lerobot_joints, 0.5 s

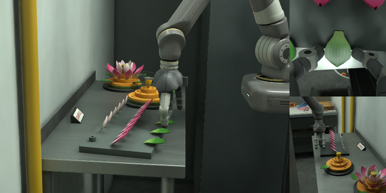R joints -24 19 -2 126 -11 40 112, 453 158 44, 2 -1 -100, -17 -99 0, 47, tips 0 -36 176, 30 125 157, 0 35 178, -30 124 157. Torso joints 729. Base. Camera 497 1747 527, 2 -97 -25, -100 -3 2
{"j1.pos": -23.9, "j2.pos": 18.6, "j3.pos": -1.8, "j4.pos": 126.1, "j5.pos": -10.6, "j6.pos": 40.1, "j7.pos": 112.0, "grip.pos": 31, "thumb_x.pos": 0.0, "thumb_y.pos": -36.0, "thumb_z.pos": 175.9, "index_x.pos": 30.3, "index_y.pos": 124.6, "index_z.pos": 157.0, "middle_x.pos": 0.0, "middle_y.pos": 34.6, "middle_z.pos": 178.3, "ring_x.pos": -30.3, "ring_y.pos": 124.1, "ring_z.pos": 157.2, "t1.pos": 728.5, "forward.pos": 0.0, "left.pos": 0.0, "turn_left.pos": 0.0}

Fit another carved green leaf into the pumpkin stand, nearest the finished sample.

{"j1.pos": -23.9, "j2.pos": 17.0, "j3.pos": -1.9, "j4.pos": 126.0, "j5.pos": -11.1, "j6.pos": 42.2, "j7.pos": 111.2, "grip.pos": 20, "thumb_x.pos": 0.0, "thumb_y.pos": -33.2, "thumb_z.pos": 175.0, "index_x.pos": 30.3, "index_y.pos": 112.0, "index_z.pos": 166.5, "middle_x.pos": 0.0, "middle_y.pos": 28.6, "middle_z.pos": 177.3, "ring_x.pos": -30.3, "ring_y.pos": 114.8, "ring_z.pos": 164.5, "t1.pos": 728.4, "forward.pos": 0.0, "left.pos": 0.0, "turn_left.pos": 0.0}
